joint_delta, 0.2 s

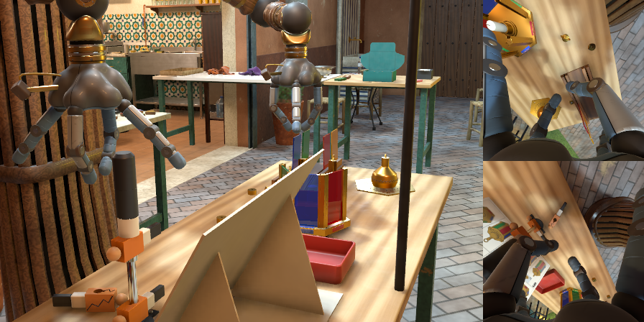R joints 89 89 -118 133 69 -70 -56, 416 -427 238, 0 0 -100, -25 97 0, 35, tips 0 -27 179, 146 0 157, 0 27 179, -146 0 158. L joints 66 68 -107 123 61 -88 81, 524 254 205, 2 -1 -100, -94 -35 -1, 20, tips 0 20 178, 143 0 161, 0 -20 179, -146 0 158. Torso joints 521. Base. Camera 1033 -1124 474, -43 87 -24, 90 44 -2

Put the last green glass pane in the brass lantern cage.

R499500500500499499501499t500500500i500500500m500499499r500500500 L576532474508512530394501t500500500i504500496m500500500r500500500
